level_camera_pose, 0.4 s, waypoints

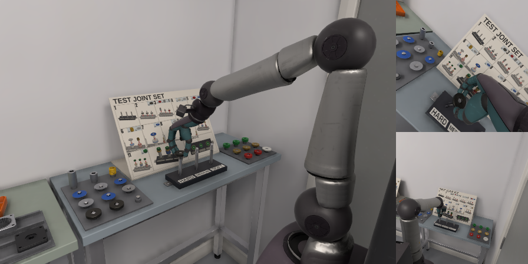R -51 334 786, 0 100 0, -76 0 65, 32, tips 15 23 124, 24 69 125, 6 71 125, -10 43 56, -22 42 51. Base. Camera 428, 1 32 95, 100 -3 0
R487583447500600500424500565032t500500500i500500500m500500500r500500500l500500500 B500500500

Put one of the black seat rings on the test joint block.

R487588447500600500424500565017t501511498i499494499m500495499r500499500
